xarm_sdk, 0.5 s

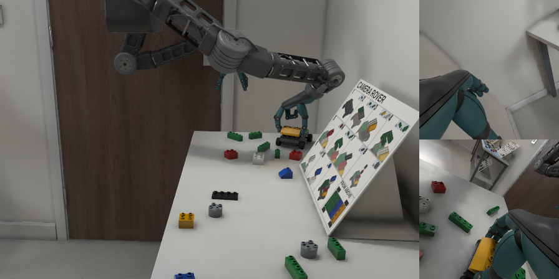R 515 -216 62, -2 0 -100, -86 50 2, 61, tips 15 6 124, 23 82 126, 6 82 125, -10 41 61. L 361 232 121, 1 0 -100, -100 0 -1, 96, tips 15 12 123, 21 -106 124, 4 -106 125, -13 -107 122. Base. Camera 158 -1616 449, 6 96 -29, 100 -6 1
right.set_servo_cartesian([514.6, -216.3, 61.5, 178.8, -0.5, -120.1])
right.set_gripper_position(537)
right.move_thumb(15.3, 6.5, 124.3)
right.move_index(23.5, 82.2, 125.7)
right.move_middle(6.3, 82.1, 125.3)
right.move_ring(-9.8, 41.3, 60.6)
left.set_servo_cartesian([360.7, 232.0, 120.7, -179.6, 0.2, -89.8])
left.set_gripper_position(850)
left.move_thumb(15.0, 12.0, 123.1)
left.move_index(21.1, -105.7, 124.2)
left.move_middle(4.0, -106.2, 125.3)
left.move_ring(-12.6, -106.9, 121.5)
base.move(0.0, 0.0, 0.0)

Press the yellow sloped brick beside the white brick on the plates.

right.set_servo_cartesian([515.3, -215.4, 55.5, 178.8, -0.5, -120.1])
right.set_gripper_position(405)
right.move_thumb(15.0, 11.3, 124.6)
right.move_index(23.9, 79.4, 125.5)
right.move_middle(6.2, 79.7, 124.6)
right.move_ring(-9.8, 41.3, 61.3)
left.set_servo_cartesian([360.6, 231.9, 120.7, -179.6, 0.2, -89.8])
base.move(0.1, 0.0, 0.0)
